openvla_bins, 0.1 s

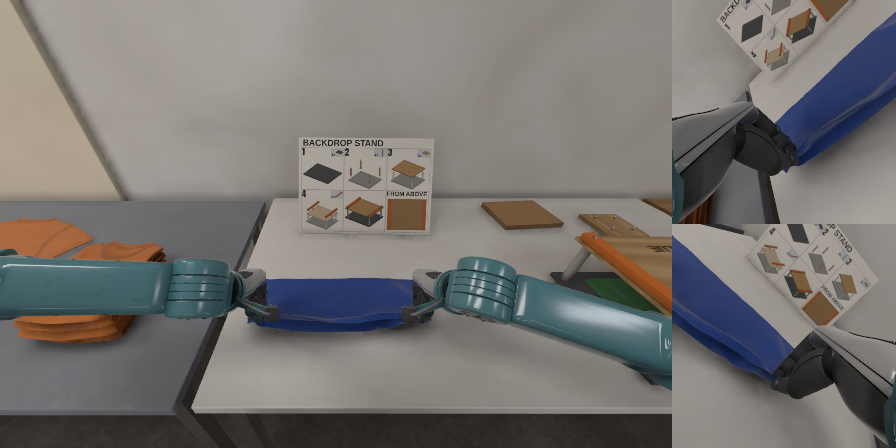R 168 178 518, 0 81 59, 1 -59 81, 0, tips 13 35 124, 17 49 125, 5 50 125. L -156 178 518, 0 81 59, 0 59 -81, 0, tips 15 -34 124, 21 -49 125, 5 -47 125. Base. Head 0 36. Camera 508, 0 -81 -58

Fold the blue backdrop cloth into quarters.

128 140 124 128 128 128 0 128 128 128 128 128 128 128 128 128 128 140 124 128 128 128 0 128 128 128 128 128 128 128 128 128 128 128 128 128 128
